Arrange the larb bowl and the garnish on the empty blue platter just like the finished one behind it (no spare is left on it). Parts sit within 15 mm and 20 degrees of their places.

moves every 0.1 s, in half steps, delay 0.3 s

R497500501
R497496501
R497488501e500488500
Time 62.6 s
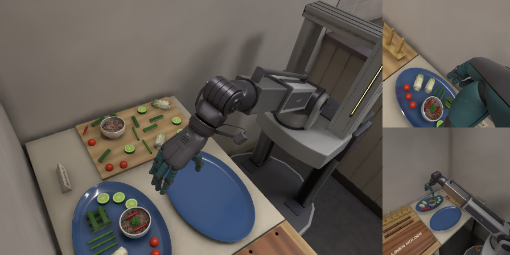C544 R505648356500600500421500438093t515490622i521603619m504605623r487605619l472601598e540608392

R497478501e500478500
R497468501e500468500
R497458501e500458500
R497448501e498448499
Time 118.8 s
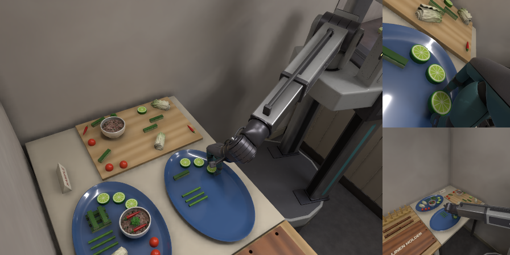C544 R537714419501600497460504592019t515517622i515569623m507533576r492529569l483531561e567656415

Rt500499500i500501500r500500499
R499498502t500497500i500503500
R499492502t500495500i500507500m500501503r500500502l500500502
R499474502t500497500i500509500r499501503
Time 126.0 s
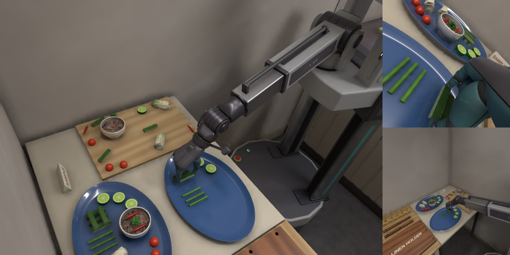C544 R513712405502600502416503446031t515510622i515581623m507532572r492529566l483531559e552654437

R496504500t500504500i501493500
R494508498t500501500i500498500r500500499
Rt500499500i500501500r500500499l500500499
R497504501r499500500l500500499
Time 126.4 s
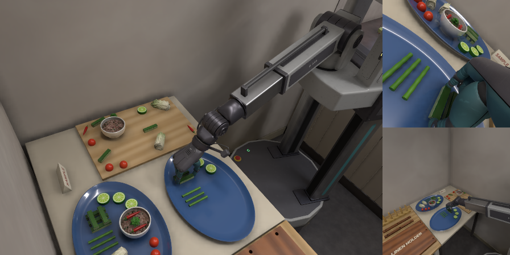C544 R513714405502600502416503445031t515510622i515581623m507532572r492529566l483531559e552656437

Ri500501500r499500500l500500501
R499500502t500499500r500500501l500500501
R499496502t500497500i500502500r501500500
R497488503t500494499i500506499m500501504r500500503l500500504
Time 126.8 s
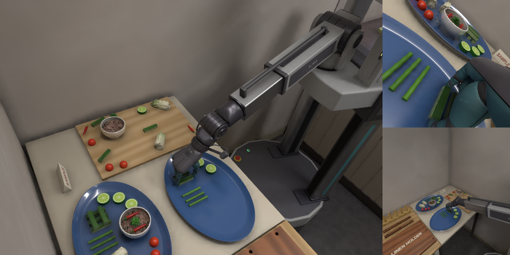C544 R512715404502600502416503445034t515508623i515583623m507532572r492529566l483531558e551657437

R495460507t500496499i500506499m500502508r499501506l500501505
R491434516t500499500m500502510r499501506l500501508
R474434545500498500500m500502508r500502506l500501505
R454452576m499502506r500502504
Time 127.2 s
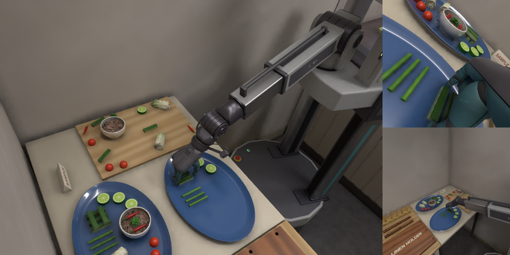C544 R512713405502600502416503445041t515504622i515587622m507533575r492529569l482531561e551656437

R443476591500498500500r500501503l500501502
R442492595500498500500m500501502l500500504
R441498597500498500500l500500504
R441500597500498500500m500500501r500500501l500500502
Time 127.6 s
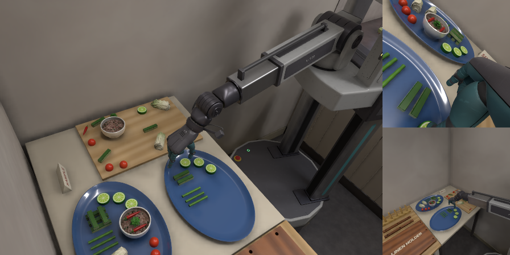C544 R506701416502600501417503445043t515504622i515590622m506536585r492531576l482532566e547645445

R440500598502498501500l500500501
R440500598502498501500
R443500597500498500500
R444502596500498500500
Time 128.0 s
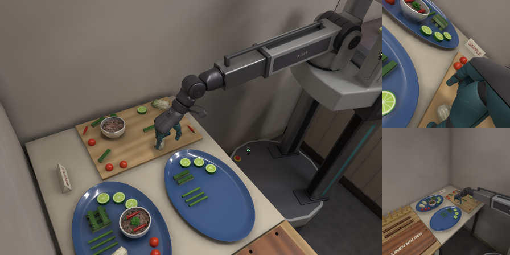C544 R493701437502600501418503443044t515504622i515590622m506536586r492531578l482532570e537644463

R447508588502498501500
R455514574
R475510544
R492504514500500500500
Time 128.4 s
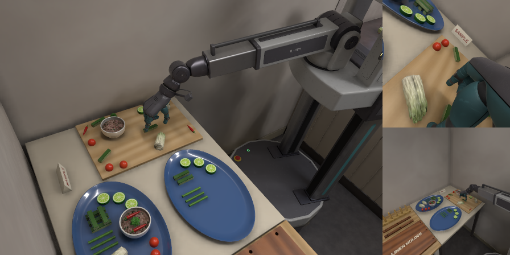C544 R480701460502600501419503441044t515504622i515590622m506536587r492531578l482532570e523645484

hold
hold
hold
hold
R497522501
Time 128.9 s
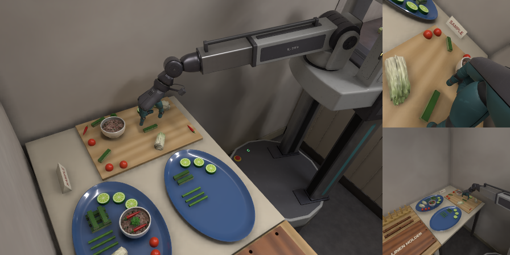C544 R477703465502600502419503441044t515504622i515590622m506536587r492531578l482532570e520646489

R497544501
R498548499
R500540500
R500522500
R499508502
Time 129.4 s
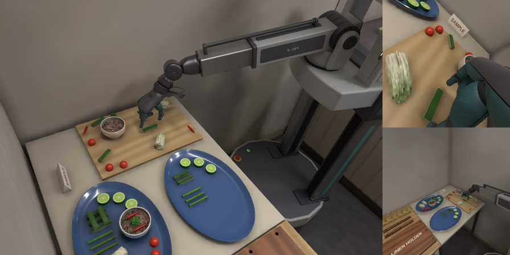C544 R476709465502600502419503441044t515504622i515590622m506536587r492531578l482532570e519652489

hold
hold
Rt500501500i500498501
Rt500504500i500495501
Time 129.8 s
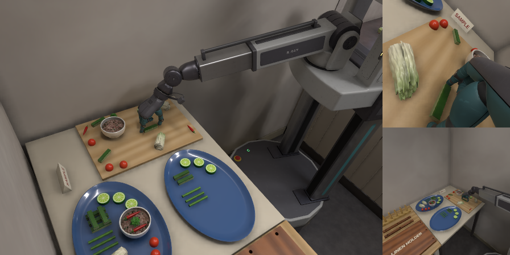C544 R477713465502600502419503441044t515504622i515590622m506536587r492531578l482532570e519655489

Rt500508500i500494501
Rt500510500
Ri500494500
Rt500497500i500496501
Rt500501500i500491501m500499497r500499497l501500498
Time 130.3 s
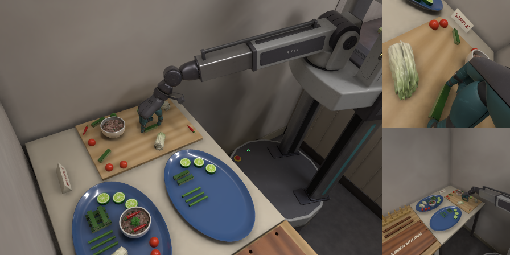C544 R476713465502600502419503441035t515510622i515585623m506536586r492531578l482532570e519655489

R500496500t500503499m500498496r500499496l501499496
R500470500t500508499i500493500m500498496r500499496l502499496
R502442494t501510499m500498496r500499496l501499496
R519434471t501508499m501498496r500499496l501499496
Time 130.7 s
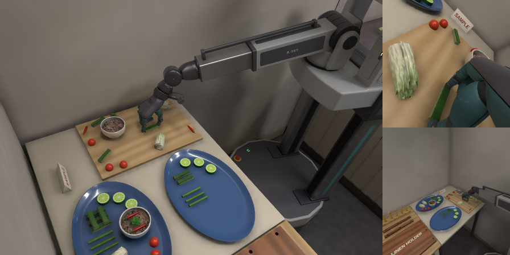C544 R477712465502600502419503441035t515508622i515581623m506535584r492530576l482532568e519655489

R534442445500502500500m501499496r500499496
R545464426t500506500i501492500m500499496r500499496l501500497
R552486415t499505500m500499496r500499496
R554496410498502499500
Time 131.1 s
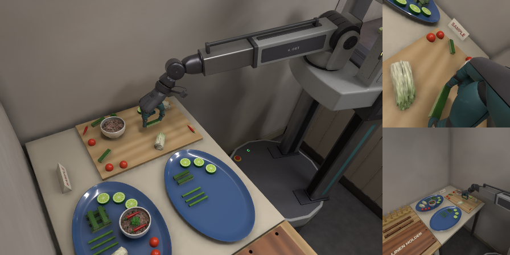C544 R480700459502600502419503442031t516511622i515582623m507533579r492529572l483530563e524644483

R554498410t500506499i501494500m500500497r500500497l500501499
R553500412500502500500
R554500410
R554500410i500493500m500501499r500500497
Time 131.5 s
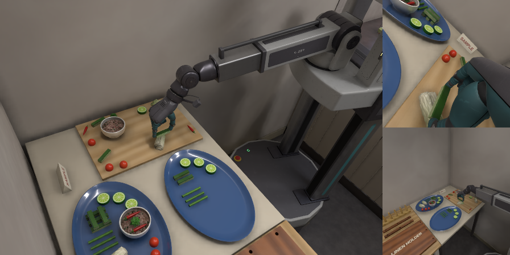C544 R492698440502600502418503443031t515510622i515581623m507532575r492528569l484530560e535642467

R554500410498502499500
R553504412
R554510414
R548532423499502497500
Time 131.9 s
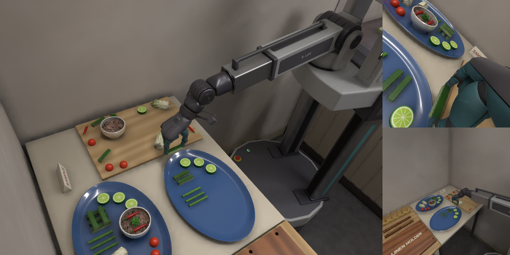C544 R504698420502600502417503444031t515511622i515582623m507533573r492529567l483531559e545642450

R540552432
R525566456
R512564481
R502542496
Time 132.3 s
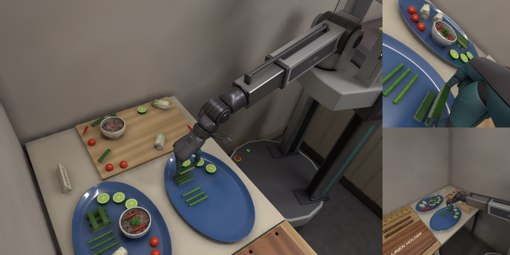C544 R515704402503600502416503445031t515511622i515582623m507533573r492529567l483531559e553647435

hold
hold
R499498502
Rt500504500i500494501
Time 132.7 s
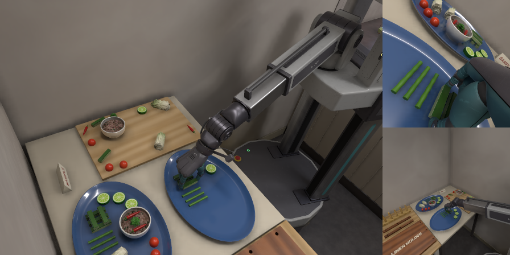C544 R516714400503600502416503445031t515511622i515582623m507533573r492529567l483531559e555655433

R497504501t500501500i500498500r500500499l501500500
R497508501499500502500t500499500i500500499r500500501l500500501
R497506501r499500500l500500501
R499504502t500499500i500501500r500500499l500500501
Ri500501500r500500499l500500499
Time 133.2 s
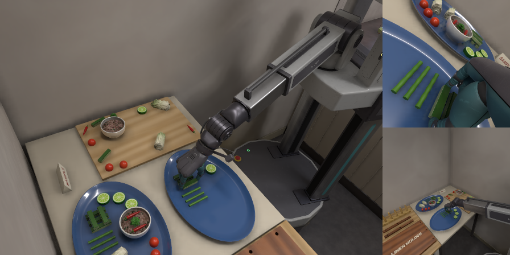C544 R516714400503600501417503445033t515510622i515583623m507533573r492529567l483531559e555656433

Rt500497500i500503500
R497496501t500494499i500507499m500501504r500500503l500500502
R497490501t500496499i500505499m500502508r499501506l500499506
R499474502t500499500m500502510r499501506l500500505
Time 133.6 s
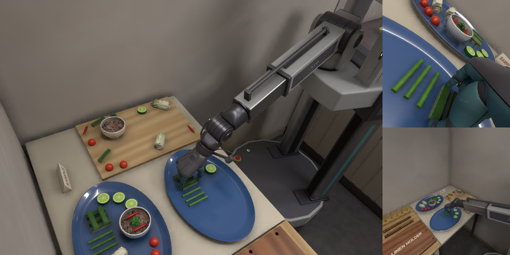C544 R516715400502600501416502445035t515508622i515584623m507533573r492529567l483531559e555657433

R499460502t500502500m499502508r499502506l500500506
R499468502i500499500m499502505r500502504
Rm500501503r500501503l500500504
Rr500501502l500501502
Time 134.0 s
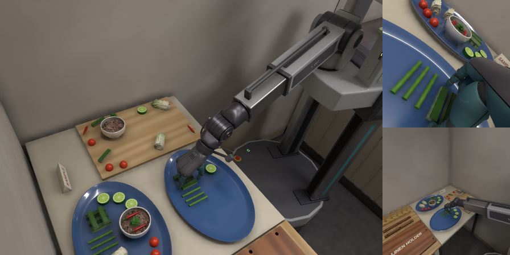C544 R516712400502600501416502445043t515504622i515590622m507534581r492529572l482530563e555654433

Rl500501502
Rm500500501l500501502
Rl500501502
Rl500501502
Ri500501500
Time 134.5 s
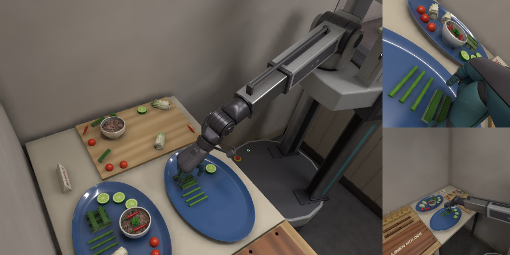C544 R516708400502600501416502445041t515506622i515589622m506536587r491532578l482532570e555651433

Rt499494501i501509498m499505506r500500502
Rt500479500i502523492m498523519r498508515l499503508
Rt498466492i504530486m497561527r494544536l493523528
Rt499467485i505530481m498579513r495578529l488561528
Rt499479485i504517487m500564498r498583505l486579503
Rt500490490i502510491r501554489l492565479
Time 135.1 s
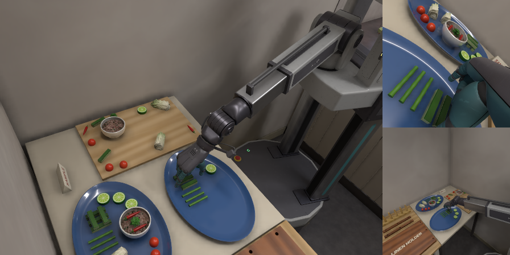C544 R516708400502600501416502445071t515492623i516605617m505551601r490536589l481534576e555651433

Rt501496495m501517491r502523489l498531480
Rr501511492l501512488
R495494502t501501500i500496503m500500502r500500501l503501499
R482470512t500505503i500492507m500492507r500494505l503496505
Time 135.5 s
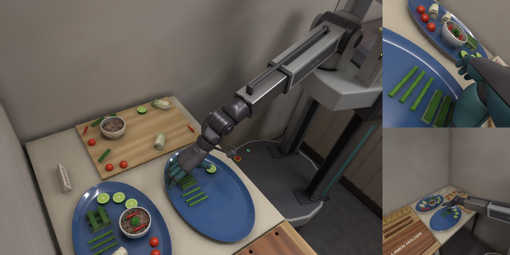C544 R516708400502600501416502445093t514463606i521630600m504627606r487626604l467619583e555651433

R465450526t500509506i500489509m500489510r500490509l503493509
R444456545500498500500t500509508i500489509m500489509r500490508l502491509
R425474559t500512508i500489508m500489508r500489508l501491508
R416490564500498500500t500510506i500494504m500494504r500495504l501496504
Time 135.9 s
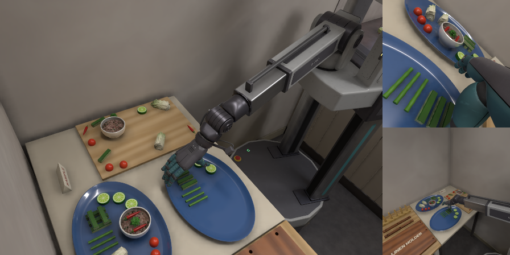C544 R512703402502600501416502445093t515467608i521623606m504624611r488623608l470617585e552646436

R413498565499496502500t500510505i500495503m500494503r500495503l500497503
R413500565499496502500t500504504i500499500m500499500l500497502
R416498564t500498499i500497501m500498500
R416498564499498502500t500494496i501498502m500499501
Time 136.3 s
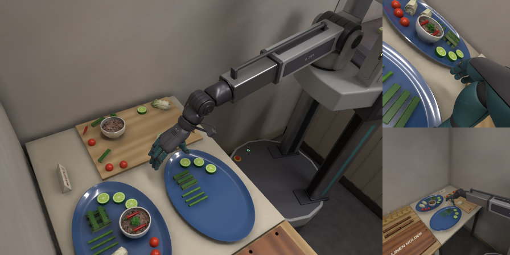C544 R496699415502600501418502443093t515481618i521613613m504613618r488614615l472610592e536643447

R415500566499496502500t500499498
R416500564t500504501i500499501
R416500564499496502500t500505501
R416500564t500508502i500496501m500497500
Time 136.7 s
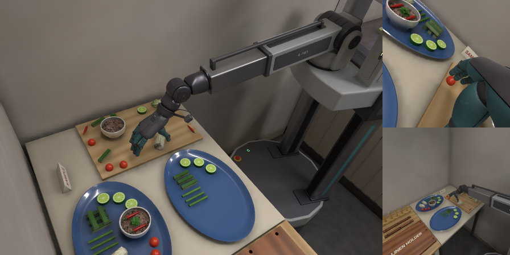C544 R480699427501600501419501441093t515479617i521610615m504612619r488612616l472607594e524644455

R415500566t500501500i500499500m500499500
R416498564502498501500t500499500i500501500m500501500
R419498563499496502500
R425500559t500499500
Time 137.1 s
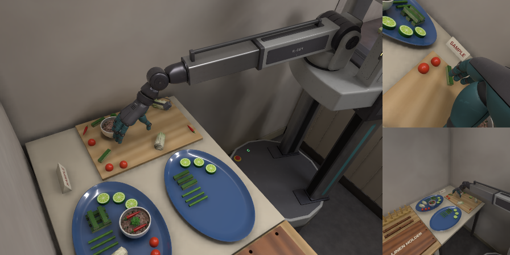C544 R461699441501600500421500439093t515486619i521608616m504610620r488612616l472607594e507644467

R437500549
R465500526
R490500509502500501500
hold
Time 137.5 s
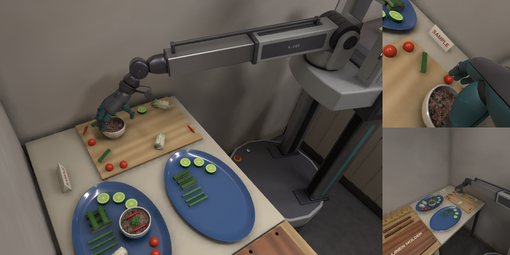C544 R443699455500600500422500438093t515484619i521609616m504612620r488612616l472607594e487645481

hold
R500498500
hold
hold
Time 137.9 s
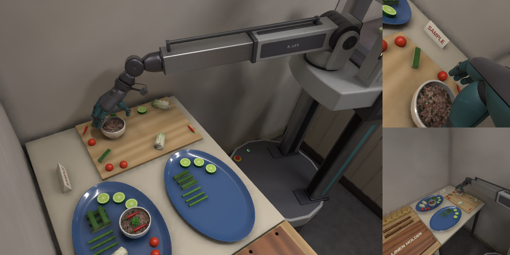C544 R442699457500600500422500438093t515484619i521609616m504612620r488612616l472607594e486645481

hold
R500516500
R500532500
R500534500
R500528500
R499516502
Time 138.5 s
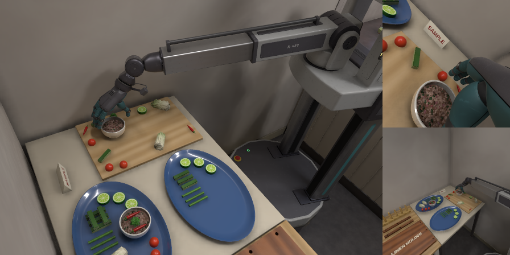C544 R442700456500600500422500438093t515484619i521609616m504612620r488612616l472607594e486645481

hold
hold
R500500500
hold
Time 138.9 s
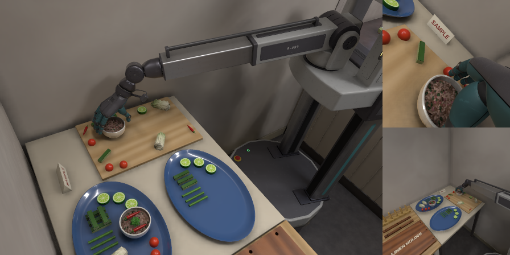C544 R442706456500600500422500438093t515484619i521609616m504612620r488612616l472607594e486651481

hold
R499500502
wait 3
R499500502498500499500t500503502i500495503m500496502r500498502l500497503
Rt500507504i500492504m500492504r500494504l500494505
Rt500510503i500490504m500490503r500491503l500492505
R500500500t500511501i500490503m500489501r500490502l501492504
Rt500508500i500501500m500495500r500490500l501494503
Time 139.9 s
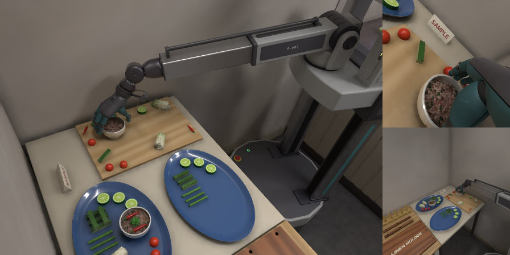C544 R442706456500600500422500438093t515485620i521607618m504609621r488611617l471605596e485651482

Rm500495500r500496500l500497502
Rt500495499i500499500m499500500r500497500
Rt500502501i500493502m500497501
Rt500511502i500490503m500496501
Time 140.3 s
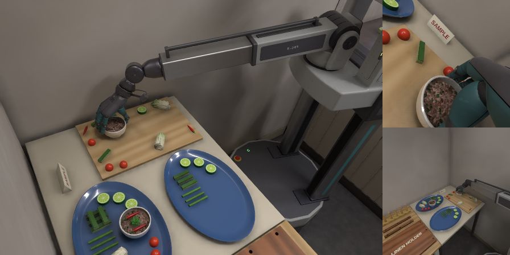C544 R442706456500600500422500438089t515496622i521602620m504599623r488598620l472596601e486651481

Rt501515502i500491502m500496500
Rt501517502i499488502m500492499r500499500l500499500
Rt501519502i499487503m500491500r500495500l500496502
R500494500m500492500r500494500l500496502
